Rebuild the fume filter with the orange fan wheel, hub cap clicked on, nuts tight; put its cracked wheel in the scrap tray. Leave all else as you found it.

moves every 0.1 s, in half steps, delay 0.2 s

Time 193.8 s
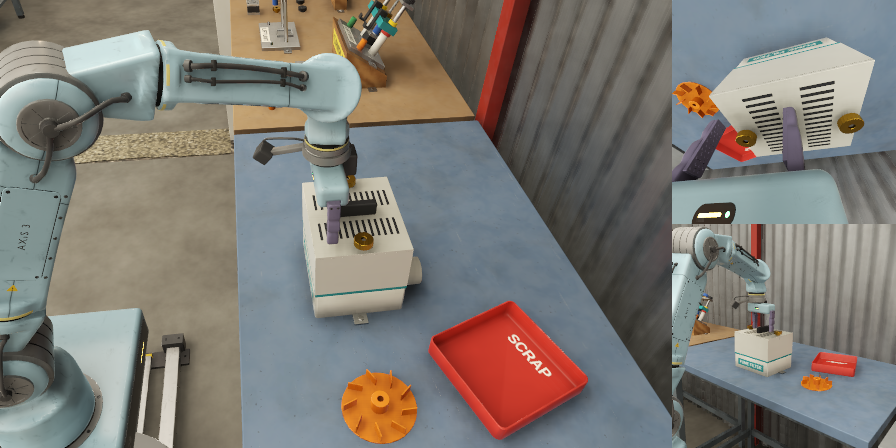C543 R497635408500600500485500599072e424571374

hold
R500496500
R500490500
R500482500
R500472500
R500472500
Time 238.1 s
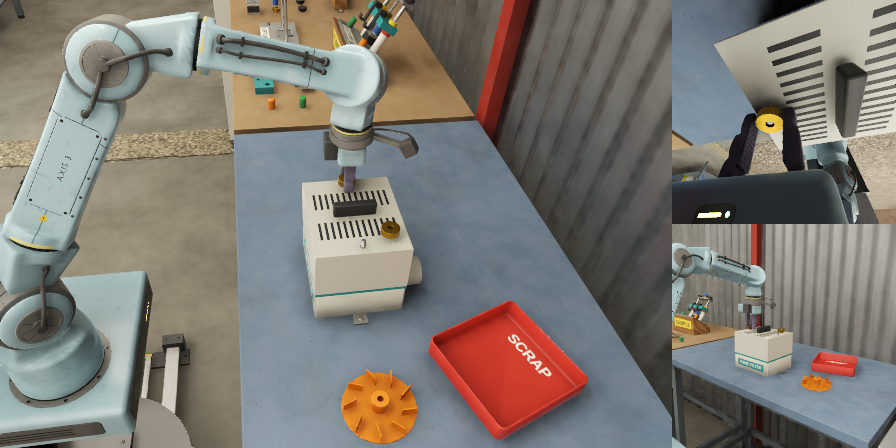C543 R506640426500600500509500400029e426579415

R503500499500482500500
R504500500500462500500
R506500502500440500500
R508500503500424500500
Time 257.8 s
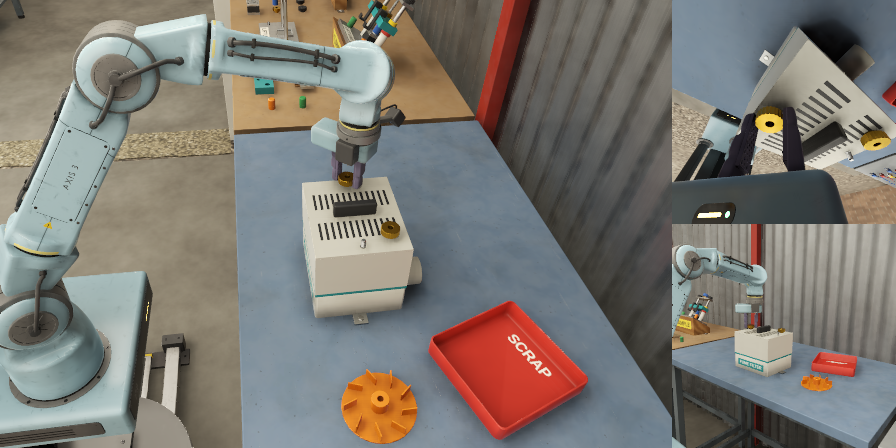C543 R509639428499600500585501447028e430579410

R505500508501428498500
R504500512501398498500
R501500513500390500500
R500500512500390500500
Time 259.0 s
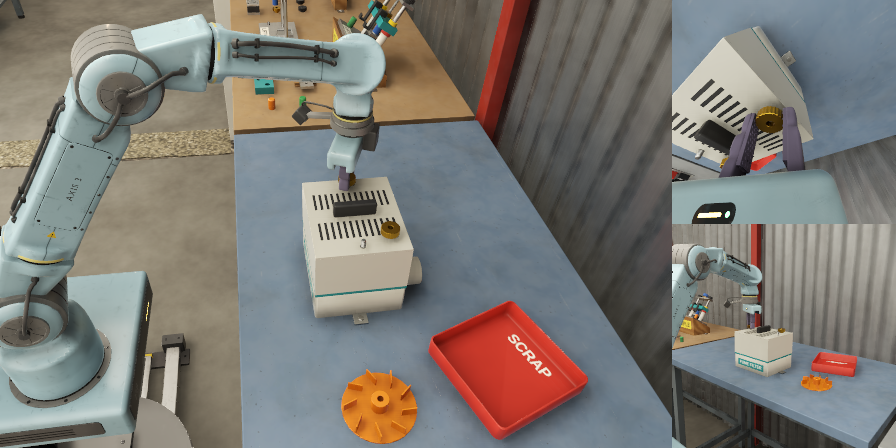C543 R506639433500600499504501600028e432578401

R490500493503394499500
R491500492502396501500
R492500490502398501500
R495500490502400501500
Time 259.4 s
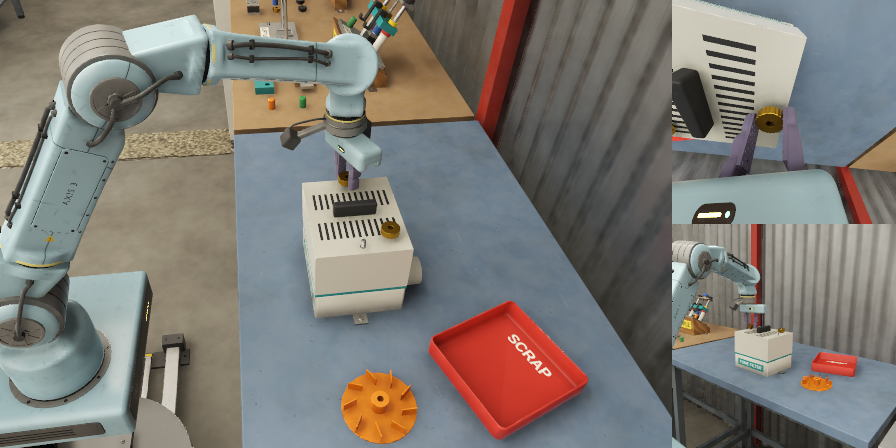C543 R503639432500600499430501571028e431576397

R496500488502396501500
R499500487503396502500
R501500487502400501500
R505500489502398501500
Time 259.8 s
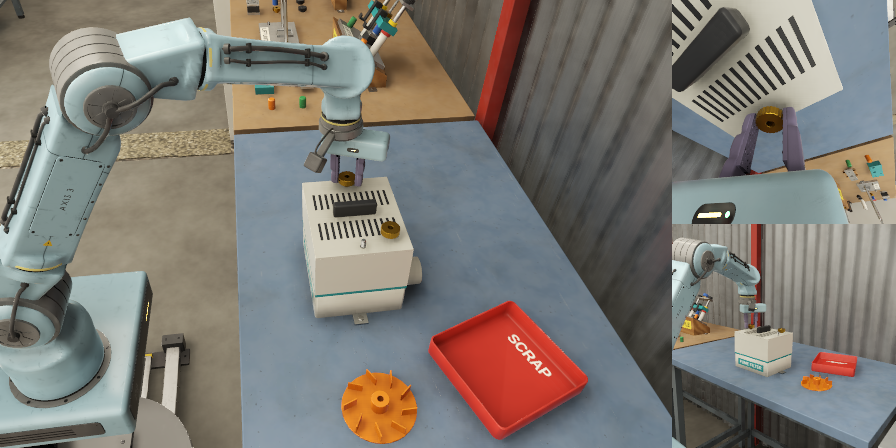C543 R502639430501600499400501502028e431576392

R507500490502398501500
R508500491502398501500
R510500492502398501500
R512500493502402501511
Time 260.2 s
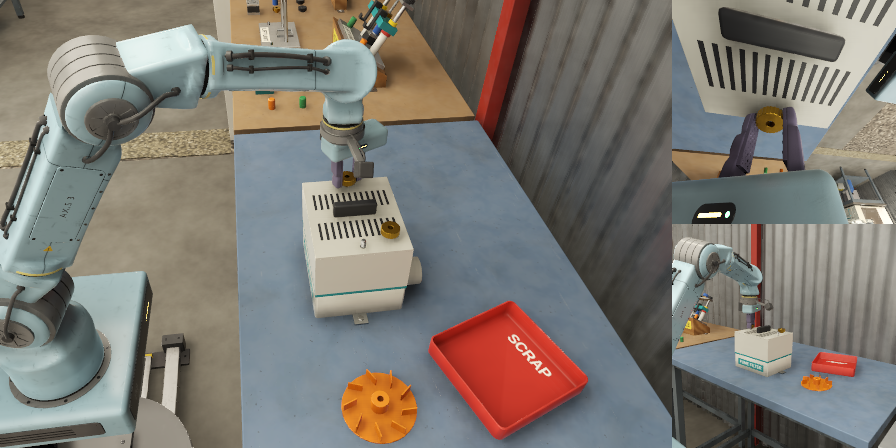C543 R504639427500600500435500424028e433576387

R508500495500438500500
R503500499500478500500
hold
hold
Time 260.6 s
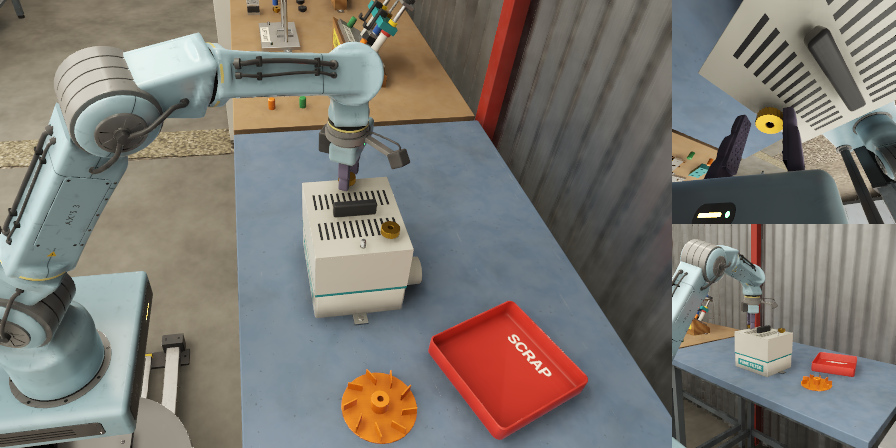C543 R505639426500600500468500405039e435578385

hold
R494500501499544502500
R487500501499586502500
R484500506500602500500e483490511
R489500510500598500500
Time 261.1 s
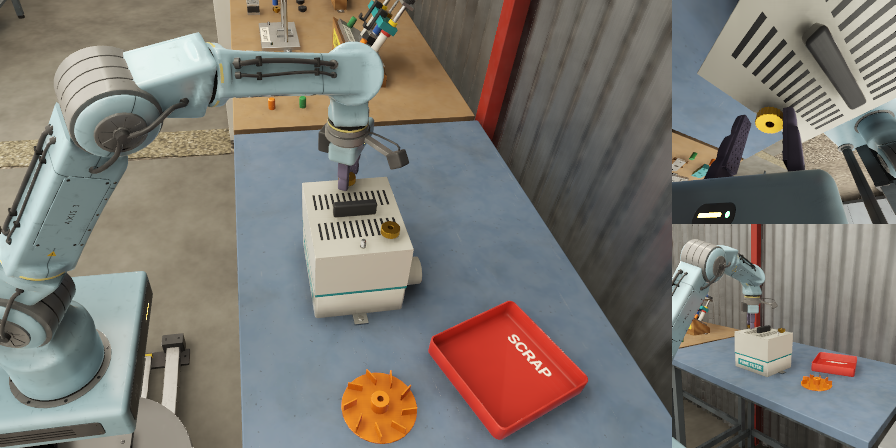C543 R504639426499600500447499415039e434577387

R494500513500598500500
R495500516498600499500
R497500515497600501500
R502500516499604502500
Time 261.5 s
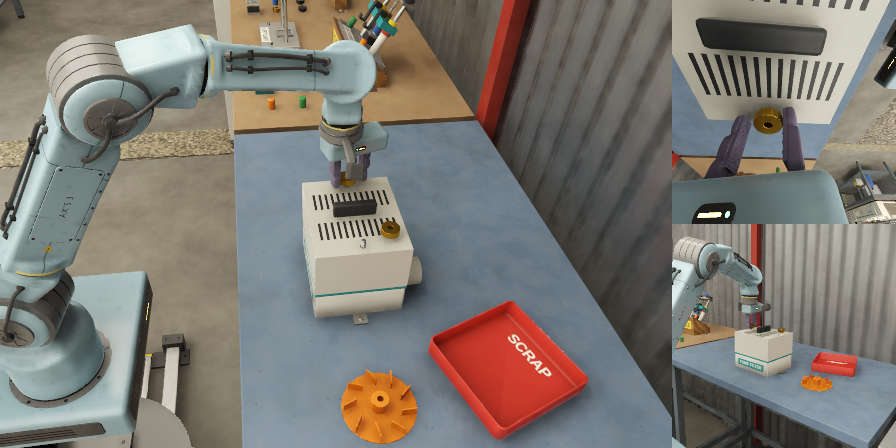C543 R502639429500600500403500475039e431576390

R505500515500602500500
R506500513500604500500
R508500513500602500500
R512500510497600501500
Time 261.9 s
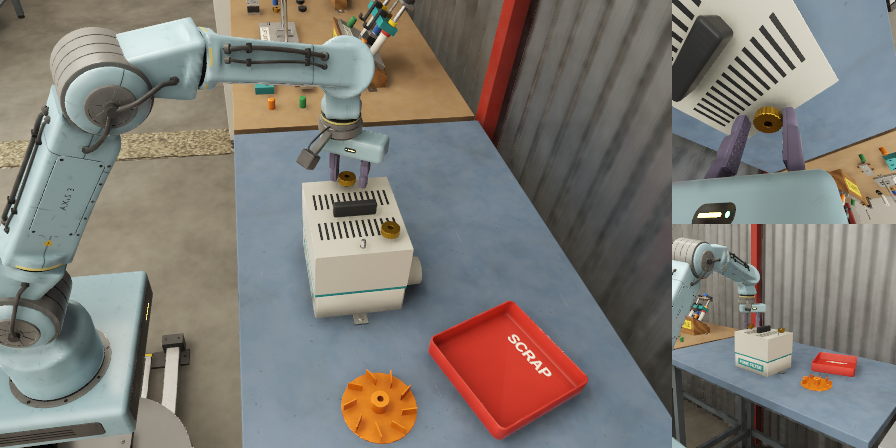C543 R502639432500600500414500551039e431576395

R515500507497606501500
R516502505500606500500
R515500503500604500500
R517500499500606500500
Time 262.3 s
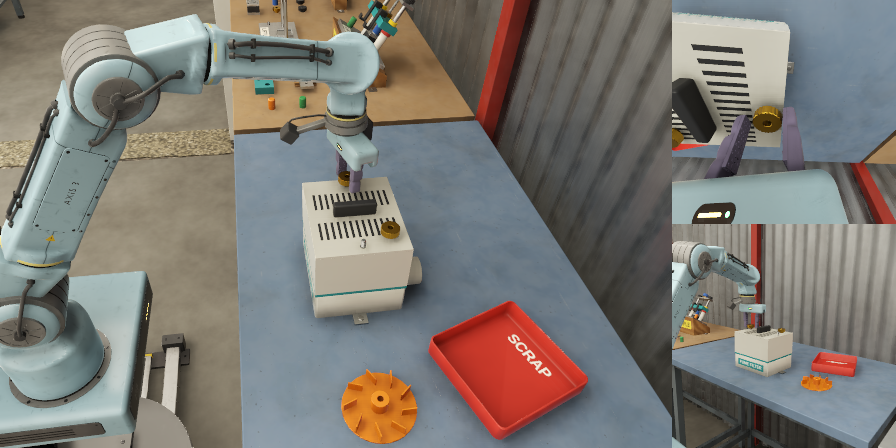C543 R505639434500600500476500597039e432578400

R515500495500608500500
R514500493499610502500
R514502490499610502500
R511502486500612500500
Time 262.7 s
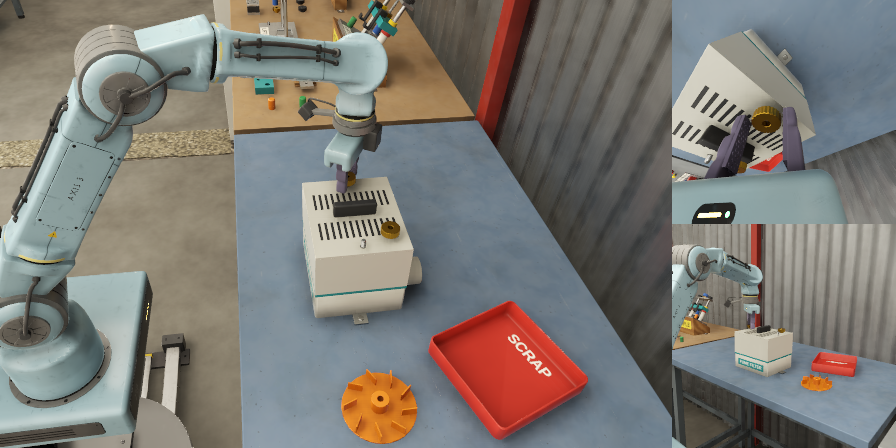C543 R508639433500600500554500584039e433579405

R505498484498610499500
R504498483500610500500
R501500484500612500500
R494500484500610500500
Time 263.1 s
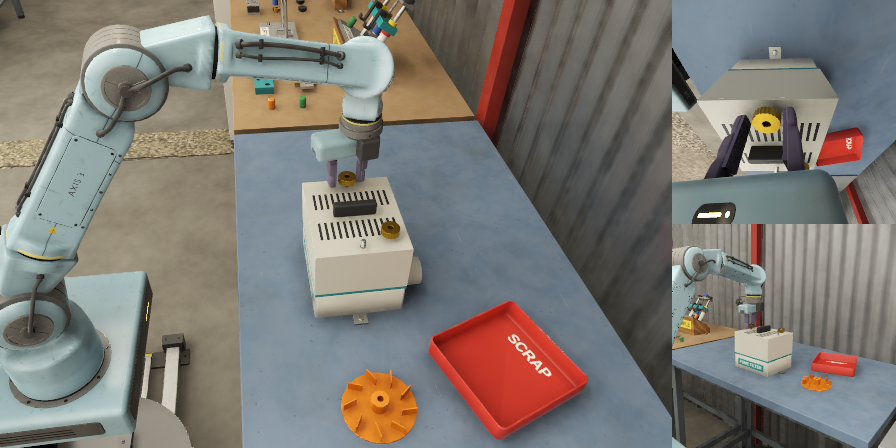C543 R510639430500600500599500514039e432580408

R494500491500582500461
R497500493500538500500
hold
hold
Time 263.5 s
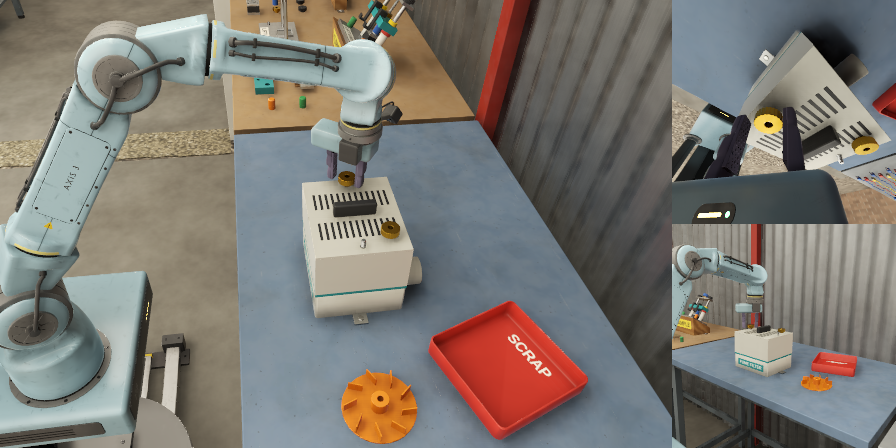C543 R509639428500600500585500447031e430579410

hold
R504500498498500499500
R504498500498476499500
R506494506500432500500
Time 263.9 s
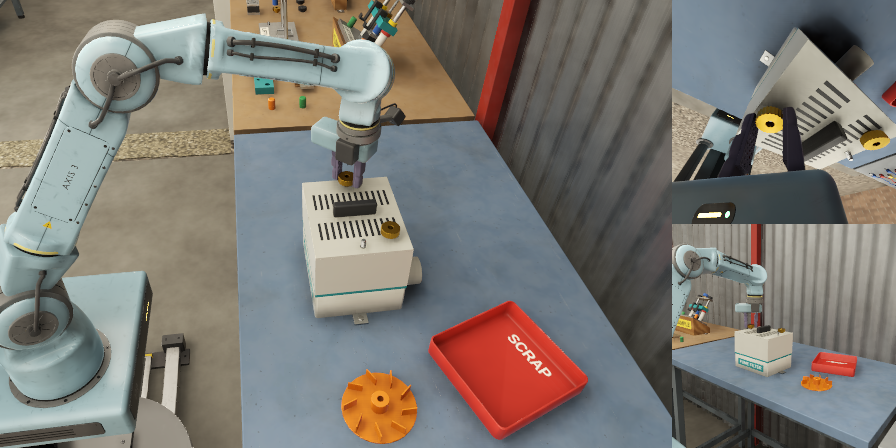C543 R509639428500600500585501447028e430579411

R503492509500402500500
R501492513501390498500
R500492512501392498500
R496492509500392500500
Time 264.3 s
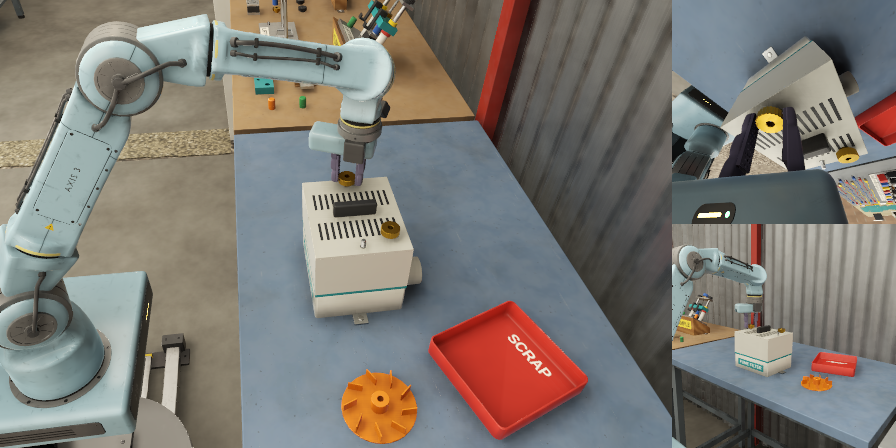C543 R509639430500600500600500508028e432579408

R493492510501392498500
R493492507501392498500
R491492506500390500500
R491492503501390498500
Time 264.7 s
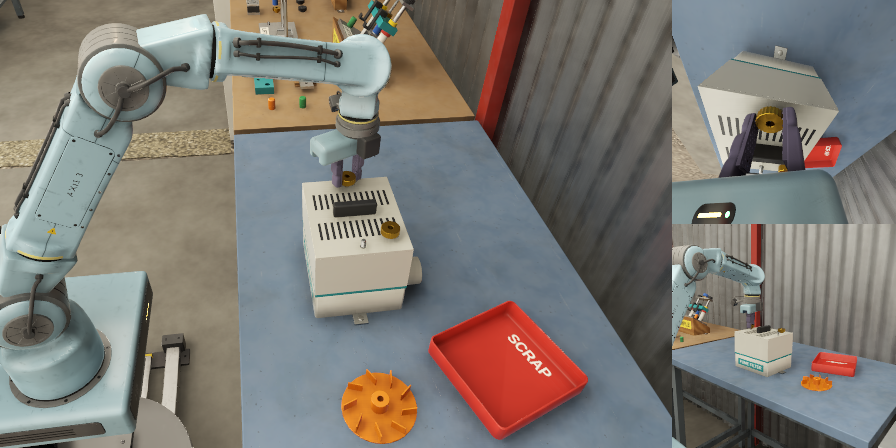C543 R508639433500600500563500578028e432579404

R489492502503392499500
R488492500503392499500
R489492495501392498500
R490492493501392498500
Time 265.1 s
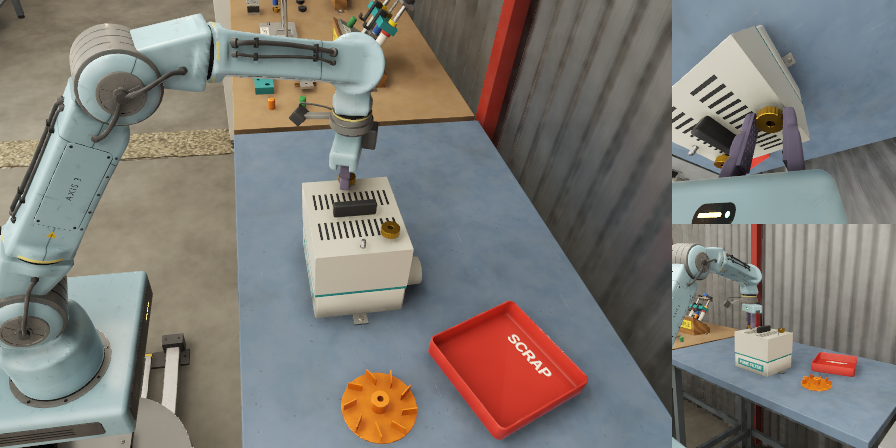C543 R505639433499600500486500599028e432577400

R491492492503394499500
R494492491503396499500
R495492490503398499500
R498492489503398499500
